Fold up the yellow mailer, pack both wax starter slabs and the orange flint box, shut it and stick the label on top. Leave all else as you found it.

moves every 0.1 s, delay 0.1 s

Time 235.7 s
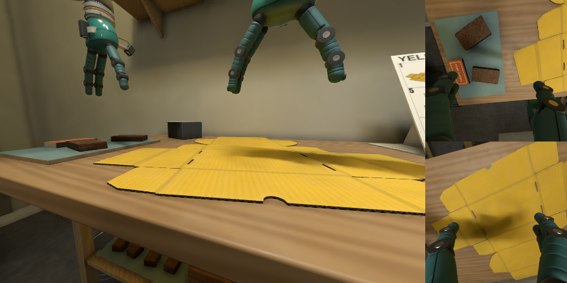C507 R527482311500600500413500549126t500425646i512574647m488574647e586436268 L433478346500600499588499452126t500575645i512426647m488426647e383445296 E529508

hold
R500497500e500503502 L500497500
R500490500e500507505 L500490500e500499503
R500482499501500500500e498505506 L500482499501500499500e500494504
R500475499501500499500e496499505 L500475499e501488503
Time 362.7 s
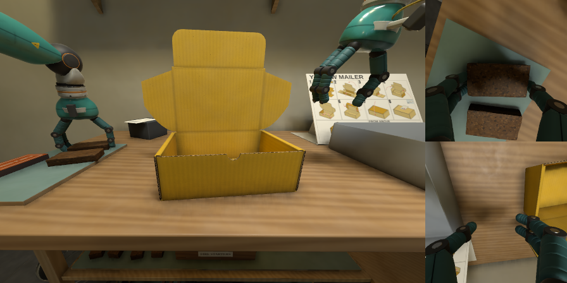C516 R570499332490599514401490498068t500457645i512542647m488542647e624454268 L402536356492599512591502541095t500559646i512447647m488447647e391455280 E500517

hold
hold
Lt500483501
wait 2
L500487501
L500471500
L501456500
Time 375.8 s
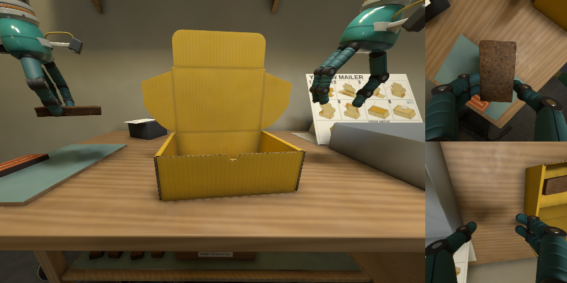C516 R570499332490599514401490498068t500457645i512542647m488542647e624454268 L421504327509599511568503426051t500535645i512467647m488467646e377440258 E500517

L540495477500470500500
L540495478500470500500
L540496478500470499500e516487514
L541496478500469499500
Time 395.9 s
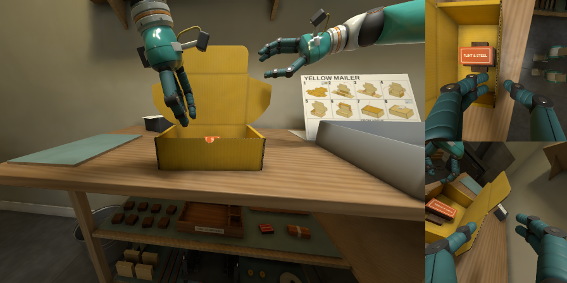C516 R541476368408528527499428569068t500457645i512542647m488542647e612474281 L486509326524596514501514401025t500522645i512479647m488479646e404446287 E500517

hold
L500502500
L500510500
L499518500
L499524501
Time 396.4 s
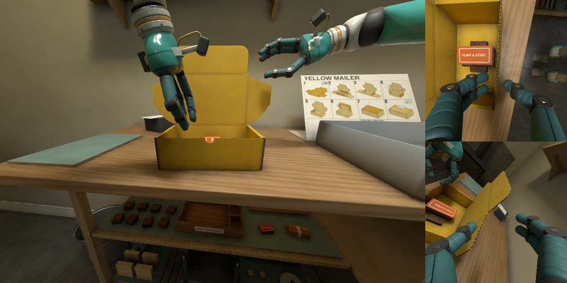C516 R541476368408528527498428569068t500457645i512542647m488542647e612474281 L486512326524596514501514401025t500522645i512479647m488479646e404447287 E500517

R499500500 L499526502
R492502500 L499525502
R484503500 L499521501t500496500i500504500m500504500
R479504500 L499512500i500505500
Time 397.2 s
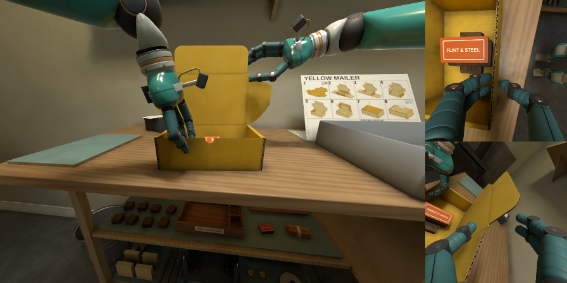C516 R529479368408528527498427568068t500457645i512542647m488542647e609476284 L485524326524596514501514401013t500515645i512485647m488485646e404454289 E500517

R482503500501499499500 Lt500495500i500505500m500505500
R489502500506498498500 L500503500t500496500i500505500m500505500
R497501501510497497500 L500506500t500495500i500501500m500505500
R501500501514496496500 Lt500495500m500500499
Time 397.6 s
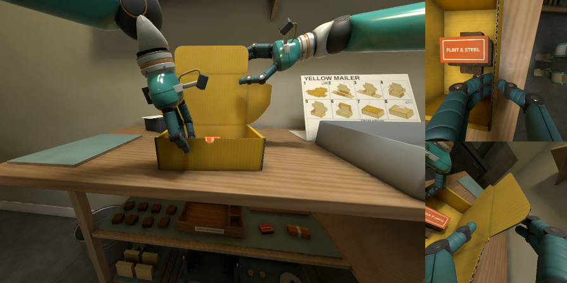C516 R523480368408528526494422562068t500457645i512542647m488542647e606477285 L485525327524596514501514401003t500509645i512489647m488490647e404455289 E500517

R500498500516495496500 Lt500498500i500502499m500501499
R500499500517495495500 Lt500493496i500509497m500508497
R500499500517495495500 Lt500483490i500518492m500518493
R501500500517495495500 Lt500473481i500525486m500525487
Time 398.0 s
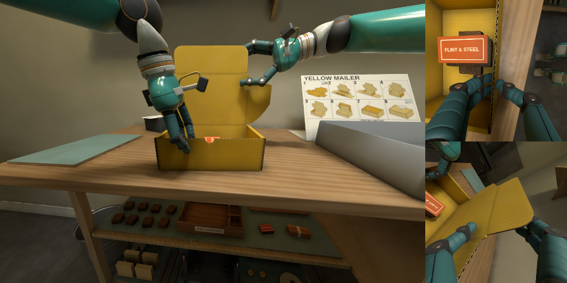C516 R523479368408528526484410540068t500457645i512542647m488542647e605478286 L485526326524596514501514401000t500507645i512491647m488492646e404455289 E500517

R501499499518495495500 Li500524487
R502499499518495495500e502500499 Lt500473482i500524487
R503499500518495495500 Le501496500
R504499500518495494500
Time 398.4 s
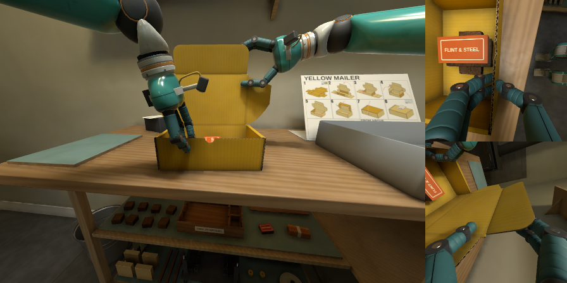C516 R523479368407527526477404518068t500457645i512542647m488542647e605479286 L485526327524596514501514401000t500506644i512492646m488492646e404455289 E500517

R504499498519496494500
R503500496520496494500
R504501496520495494500
R504502496520495494500
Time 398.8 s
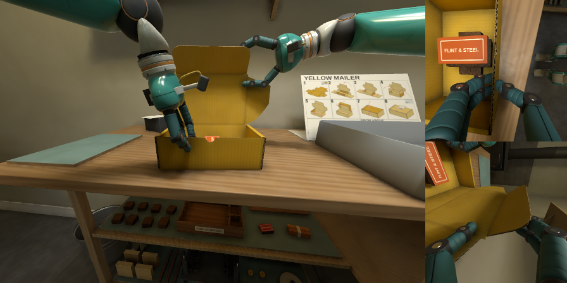C516 R524479366407527526470405492067t500457645i512542647m488542647e606481285 L485525327524596514502514401000t500506644i512492646m488492646e405454289 E500517

R503504495520495494500
R503506494520495494500t500499501
R504508493519495494500t500497501i500499499
R503512491519495494500e508508492
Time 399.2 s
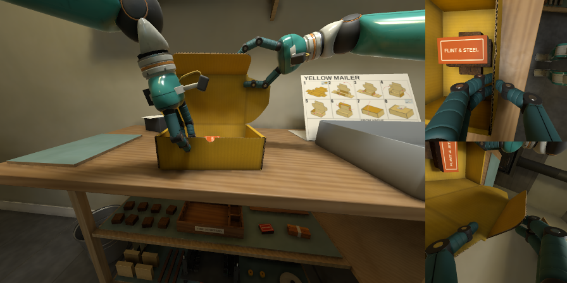C516 R524481363407527526465413465065t500461645i512543647m488542647e608484283 L485525327524596514502514401000t500506644i512492646m488492646e405454289 E500517

R503517489517495495500t500494500
R502523487511497496500t500492500
R501526486504499498500t500491500i500495500
R501527486499500500500t500492500
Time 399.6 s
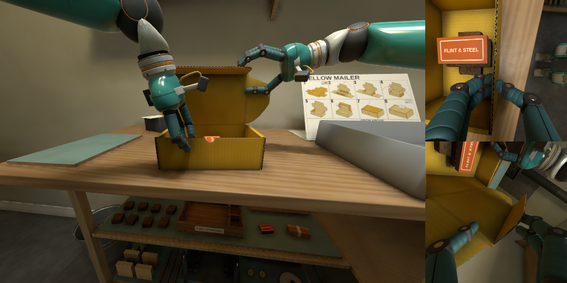C516 R525489357408528527462424448070t500457646i512547646m488542647e612490278 L485526327524596514502514401000t500506644i512492646m488492646e404454289 E500517

R501527485495501501500i500492500
R501526487493502502500t500504500i500495500m500498500
R500523489491503502500t500513499i500492500m500492499
R500506487490503503500t500521497i500487499m500484498e510496491
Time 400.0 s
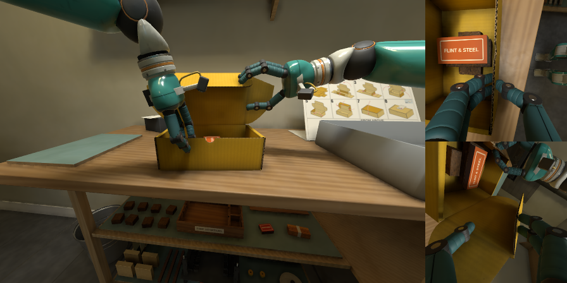C516 R525498352408527527463419454073t500455646i512545646m488546647e615494273 L485526327524596514502514401000t500506644i512492646m488492646e404454289 E500517

R500487485488503503500t500521496i500485499m500479498
R499473488486504503500t500492501i500502501m500500501
R500470493484504504500i500507501m500507501
R508473498484504505500i500509501m500510501
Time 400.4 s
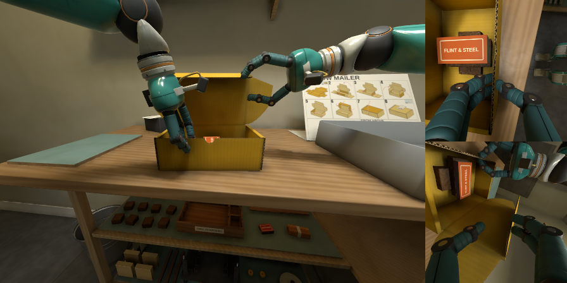C516 R525491347408528527465411472052t500467645i512537647m488536647e619490271 L485526326524596514502514401000t500506644i512492646m488492646e404454289 E500517

R519478499486504504500i500504500m500506500 Lt500480488i500519490m500518491
R534484496i500501500m500504500 L500496500t500493497i500507498m500506498
R547490492497500501500t500504500i500496500m500497500e519491478 L500494500t500501500i500499500m500499500
R553493491498501501500t500512500i500488500m500489500e520490474 Lt500502500i500498500m500498500
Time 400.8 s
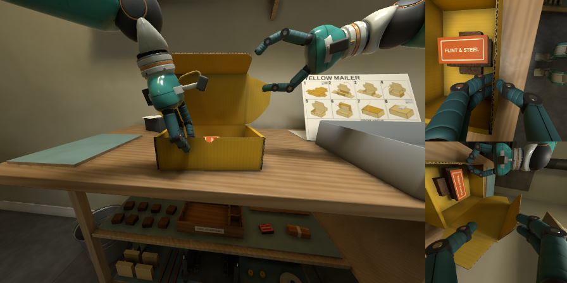C516 R536483346408528527468406488069t500457646i512542647m488545647e624483268 L485525326524596514502514401000t500507644i512491647m488492646e404454289 E500517

R550494493496503500500t500512500i500488500e517489476 L500496500t500502499i500497499m500497499
R534495498488508500500t500512500i500488500m500488500e513484482 L500486500t500503499i500496499m500496499
R518499503479514501500t500506500m500487500e509477489 L497476500t500504500i500497500m500496500
R507499507472519502500t500506500i500494500m500493500 L486465501500501497500t500513501i500489501m500489501
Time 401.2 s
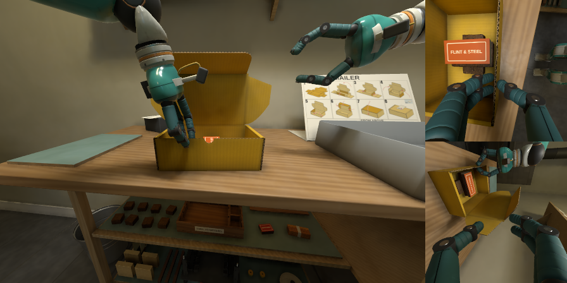C516 R554481344410531531468405503043t500471646i512529647m488532647e631478258 L485520327524596514502514401005t500510644i512488646m488488646e404452288 E500517

R503499509466523502500i500495500m500494500 L472460502500501494500t500512501m500490501
R500501511463526501500t500504499i500497499m500497499 L460464502499501491500t500509501i500492500
R501500512462527501500t500501500i500498500 L452467503499501489500m500496500
R501500512462526502500i500499500m500498500 L448469506500501488500t500502500
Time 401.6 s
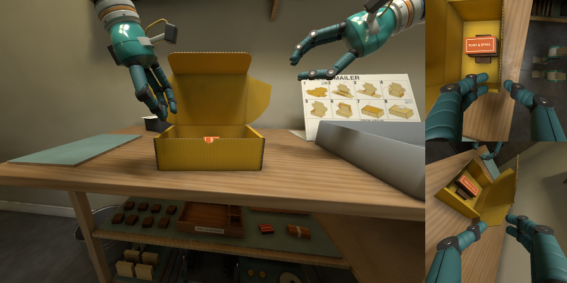C516 R555481349423548541481421558031t500476645i512524647m488524647e632466257 L472504327534593514502514401027t500522645i512478647m488479647e393448280 E500517

R502500512464525502500m500499500 L448468511501501487500
R501500510469522501500 L454469523503499487500t500501500e478498473
R501500508475518501500 L463471535506498487500
R501500506481513501500 L473475545508497488500
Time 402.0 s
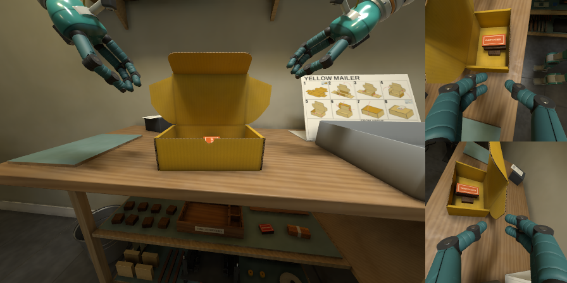C516 R556482353436568536511462592031t500475646i512523647m488523647e625457267 L450489337553582519506519402029t500524645i512477647m488477646e378448264 E500517

R501501505487509500500 L482481549509496490500
R500500503494505500500 L489486542508497493500
L492490531507497495500
R500500499500500500500 L496495516504498497500
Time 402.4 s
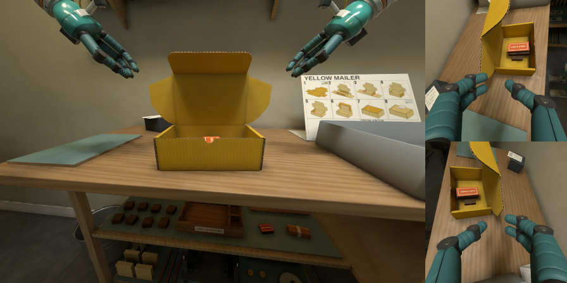C516 R557482355439572533520473594031t500475646i512523647m488523647e623456269 L443482355561573531514529405029t500524645i512477647m488477646e381451268 E500517

hold
hold
L500500500
R499501501 L501501501
R493506506 L505507505499498499500
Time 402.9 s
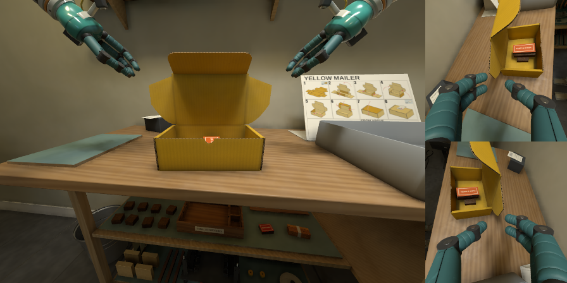C516 R556482355439572533519473594031t500475646i512523647m488523647e623456269 L443482356561572532515530406029t500524645i512477647m488477646e381451269 E500517

R487513511499500500500e491504512 L510514510497496498500
R482518514e488505515 L514519513496495498500e509504511
R481519515e488507514 L515519512497496499500
R482519513 L515517510
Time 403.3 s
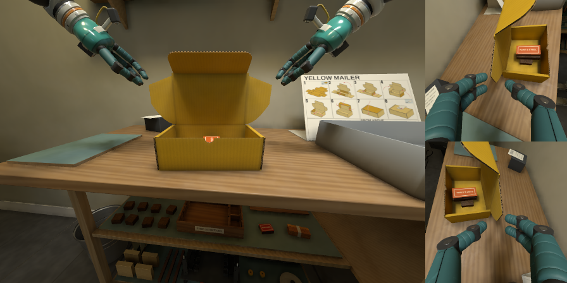C516 R550488359439572532519474595031t500475646i512523647m488523647e620458274 L447488361561572533520525405029t500524645i512477647m488477646e384453272 E500517

R483520510 L515519508
R485518508 L514517508
R487516507t500504500i500496500m500497500 L513515507t500497500i500503500m500503500
R491509504t500506500i500495500m500495500 L508509504t500495500i500505500m500505500
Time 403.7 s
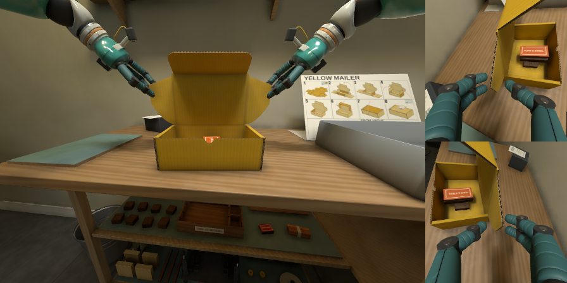C516 R543497364439572532519474595029t500476646i512522647m488523647e614462280 L454496365561572533521525405029t500523645i512478647m488478646e388456278 E500517

R497503502i500495500
Rt500506500i500495500m500495500 L500500500t500495500i500505500m500505500
Rt500506500i500495500m500495500 Lt500496500i500505500m500505500
Rt500506500i500495500m500495500 Lt500496500i500505500m500505500
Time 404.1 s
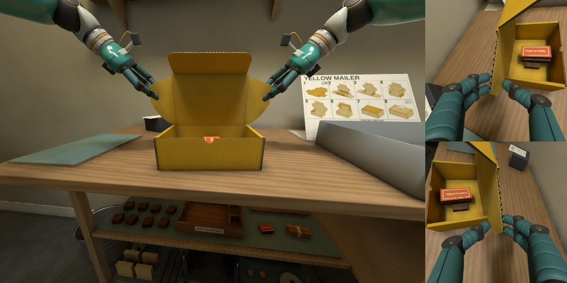C516 R542497364439572532519474595018t500483646i512517647m488518647e614463280 L455497365561572533521525406018t500518645i512483647m488483647e389457278 E500517

Rt500506500i500494500m500495500 Lt500496500i500505500m500505500
Rt500506500i500494500m500495500 Lt500496500i500505500m500505500
Rt500506500i500494500m500495500 Lt500496500i500505500m500505500
Rt500506500i500494500m500495500 Lt500496500i500505500m500505500
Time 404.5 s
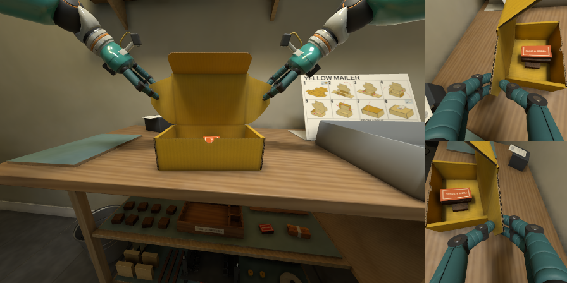C516 R542497364439572532519474595003t500491646i512510647m488511647e614463280 L455497365561572533521525406006t500513645i512489647m488489647e389457278 E500517

Rt500501500i500499500m500495500 Lt500496500i500505500m500505500
Rm500497500 Lt500495500i500505500m500505500
Rt500506497i500494497m500497498 Lt500499499i500502499m500501499
Rt500512495i500490496m500494497 Lt500494497i500505497m500505497
Rt500516493i500488495m500491496 Lt500489495i500508496m500508496
Rt500514493m500491496 Lt500488494i500509496m500509496
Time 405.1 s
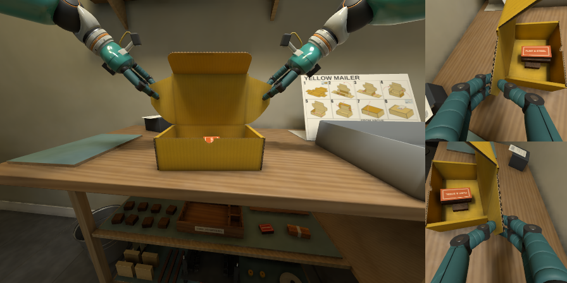C516 R542497364439572532519474595000t500493646i512509647m488509647e614463280 L455497365561572533521525405000t500510645i512493646m488493646e389457278 E500517

Ri500488495 Lt500488494i500509496m500509496
hold
Lt500489495i500510496
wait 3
R500500499500501501500 L500500500500499499500
R500500498498504502500 L500500498498496498500
R499500496496508503500 L501500495496492497500
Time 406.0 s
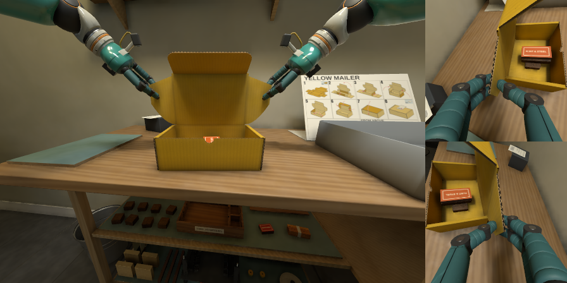C516 R542498364438572533521475594000t500493645i512509647m488509647e614463280 L455497365561572533523524406000t500509645i512493646m488493646e389457278 E500517

R498500493494514505500 L502500493494486495500
R497500490492519508500 L503500491493481493500
R496501488491521509500t500512494m500489495 L505500488492479491500
R494501486492521509500 L507501486492479491500
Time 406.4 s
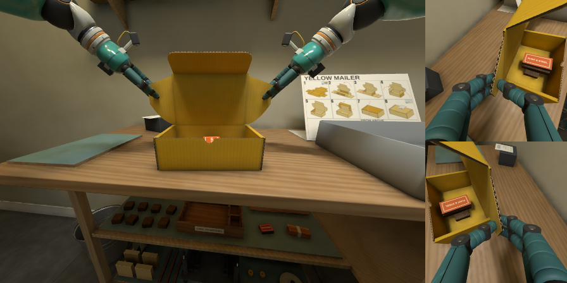C516 R541498361441570540544487589000t500494645i512508647m488510647e617462277 L456497362559570540545513412000t500509645i512494646m488492646e385455274 E500517

R490501485493521510500e509487488 L510501485493478490500i500507497m500512496e492485487
R487501483494522511500e507488490 L514501484494478489500
R483502483493521513500e505493493 L517501484494479488500
R481502486493520514500 L519502487493480487500
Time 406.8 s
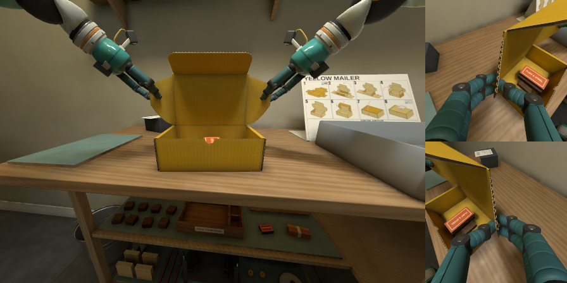C516 R538498355446566551571503571000t500494645i512508647m488509646e621457272 L459497356554566552572496430000t500508645i512494646m488493646e381449269 E500517

R480502491493519514500 L520501491493481486500i500509496m500510496
R480502494493519515500 L520502494493481485500
R482502495493517514500m500492497 L518502496494483486500
R484504495495515512500 L516502496495485488500t500487494m500508497
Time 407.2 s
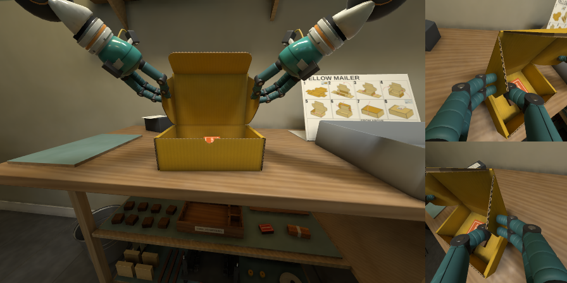C516 R530498351449561561585528544000t500492646i512508646m488508645e621458272 L467498352550561561586472457000t500510646i512494646m488494646e382448269 E500517

R488509491499510508500t500515493i500490496 L512507492500490491500
R492515486504505505500 L509513487505495495500
R494520483506501502500e506528495 L506518484507498497500
R495522483507500501500e506535494 L505520484507500498500
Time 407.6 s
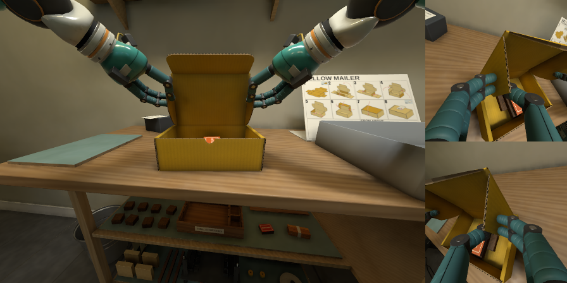C516 R527502346452554570588533535001t500492646i512509647m488510646e622466272 L470502347547553570588467466001t500511646i512493646m488492647e380455269 E500517

R496522486506500501500e504535494 L504520487507501499500
R496521489506499501500e503535493 L504520490506501499500
R497520491505499500500e501535493 L504519493505501499500
R497520492504500500500e500536492 L504520494505500500500e498530499
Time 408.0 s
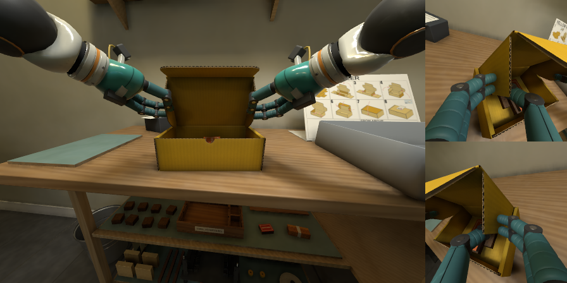C516 R527509341453546576588529537001t500492646i512510647m488510646e624480269 L470508342546546576589471464001t500510646i512492646m488492647e378463267 E500517

R497519493504500500500e499534491 L504518495505500500500e497545495
R498517494504499500500e498531490 L504516495504501500500e497560488
R499513495503499500500t500507497i500494498m500494498e500524490 L501514496503501500500i500510497m500511495e499554487
R502506497t500499500i500499500m500499500e501513492 L500508499e500529491
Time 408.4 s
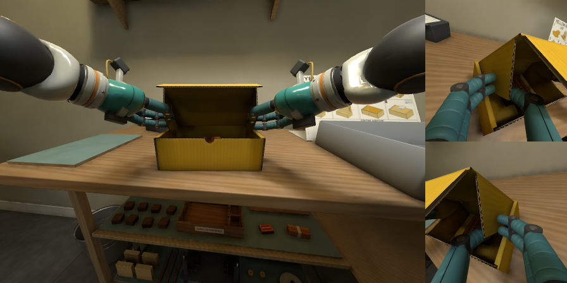C516 R527514338455541579589526538001t500492646i512510647m488510647e623493265 L471514339545541580589474463001t500510646i512492646m488492647e377484263 E500517

R503500499t500498500i500502500m500501500e502503495
Rt500497500i500503500m500503500 L501503501499501500500
R501501494t500497499i500504500m500504499
R502502483t500491499i500508500m500508499e504510489
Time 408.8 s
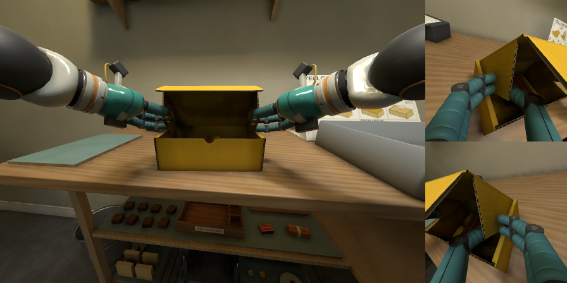C516 R528514337454541579589526538008t500489646i512513647m488514647e624494263 L471514339545540580589474463000t500510646i512493646m488492647e377486262 E500517

R506502475i500508500m500507500e506517480
R511502472t500492500i500509500m500507500e509517473 L501502500t500487493i500507497m500511495
R521500478i500503500m500506501e514510466
R533495487t500498500m500501500e520499460
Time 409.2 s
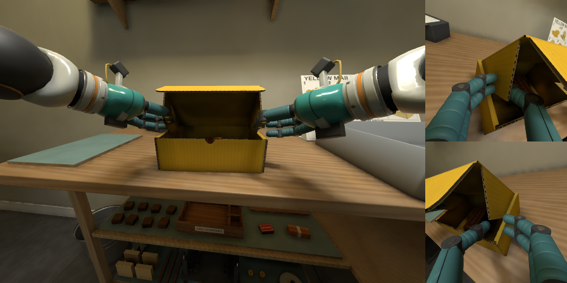C516 R531515327454541579588526539024t500480646i512521647m488521646e627499256 L471514339545540580589474462000t500510645i512494646m488492647e377486262 E500517

R537484494m500498500e521489463
R531469497e516483475
R522458501499497498500t500491500i500508500m500507500e514468489
R513454504498492496500t500483500i500516500m500516500e513445499
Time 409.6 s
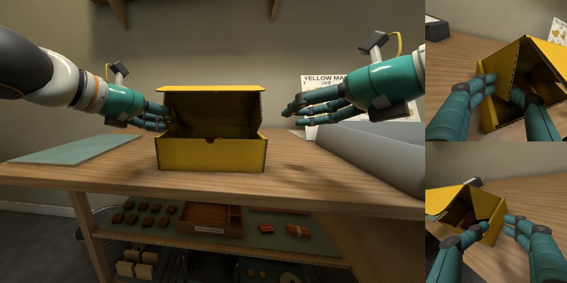C516 R545505324453541578588526539025t500479646i512521647m488520647e635495242 L471514339545540580589474462000t500510645i512494646m488492647e377486263 E500517

R504461507497487493500t500476500i500524500m500524500
R497475510495482490500t500478500i500523500m500523500
R493482514494478488500
R490484516493474487500
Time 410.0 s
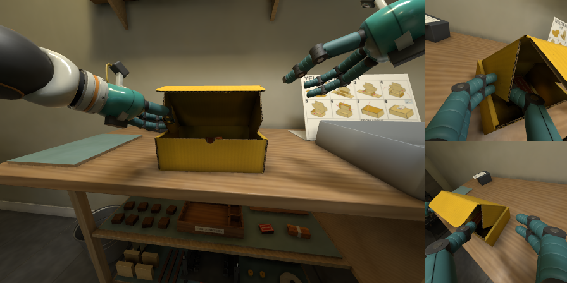C516 R546490329442554562579516559079t500452646i512547647m488547647e637469247 L471514339545540580589474462000t500510645i512494646m488492647e377486263 E500517

R486484516492470485500
R484482517491467484500
R483481517491466483500
R482481517491466482500
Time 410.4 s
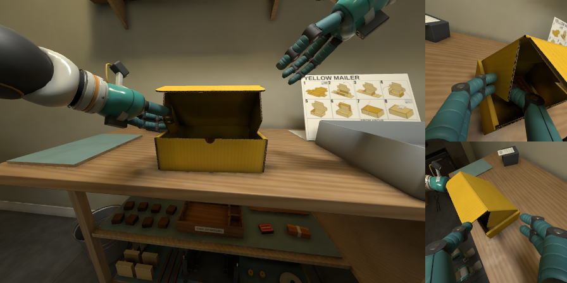C516 R540484335436571530552512585083t500449646i512550647m488550647e628471264 L471514339545540580589475463000t500510645i512494646m488492647e377486263 E500517

R483482518492466482500
R484484517493470484500
R484488514494475486500
R475500512496483490500e451476522 Li500506498m500512495
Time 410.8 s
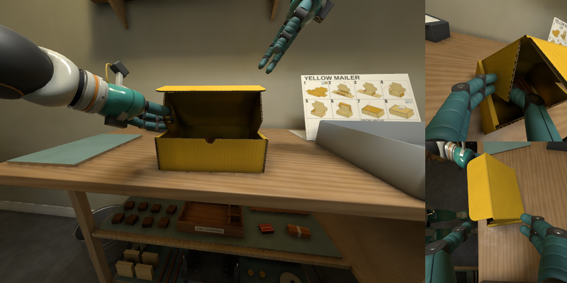C516 R533477341450586492510515598083t500449646i512550647m488550647e602463289 L471514339545540580589474462000t500510645i512494646m488492647e377486263 E500517

R464515510498492494500e462489515
R464521508e473502510
R470519507
R483510504
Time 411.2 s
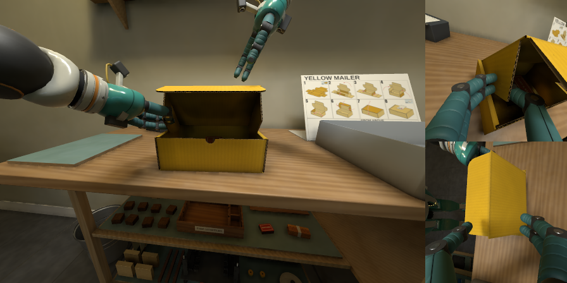C516 R518483345458589484500518598084t500449646i512550647m488550647e582458297 L471514339545540580589474462000t500510645i512494646m488492647e377486263 E500517

hold
hold
hold
hold
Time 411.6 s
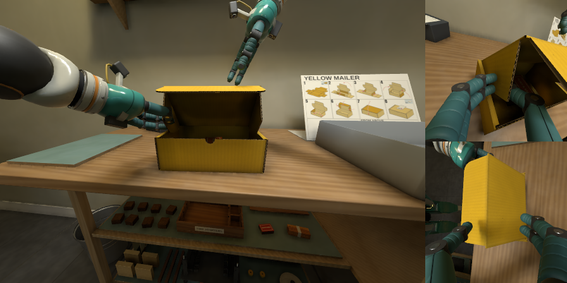C516 R516484345458589484500518598084t500449646i512550647m488550647e581459297 L471514339545540580589474462000t500510645i512494646m488492647e377486263 E500517

hold
R500500501
hold
R500500501
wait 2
R498508493500501500500
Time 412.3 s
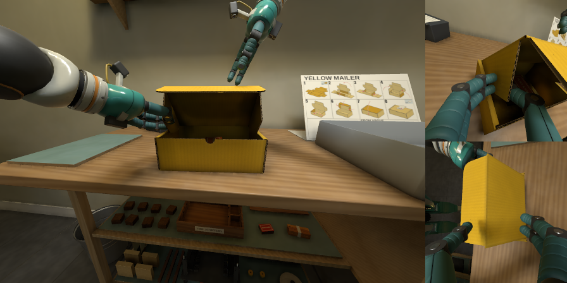C516 R516484345458589484500518598084t500449646i512550647m488550647e581459297 L471514339545540580589474462000t500510645i512494646m488492647e377486263 E500517

R496517487500503500500
R496520488500504500500
R494519492 Lt500490496i500504499m500510496
R493518495 L497500501t500497499i500501500m500503499
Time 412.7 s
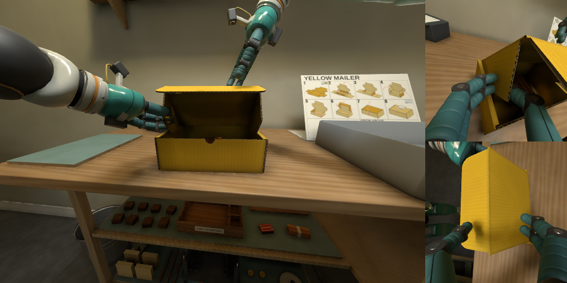C516 R514491341457589486504517598084t500449646i512550647m488550647e586464296 L471514339545540580589474462000t500510645i512494646m488492647e377486263 E500517

R494517496 L495498501t500501500i500499500m500499500e497500496
R496515496500500499500 Lt500502500i500498500m500498500e498502496
R498514496 L499499499t500503500i500496500m500497500
R500508498500500499500 L497499491t500503499i500495500m500496500e497505492
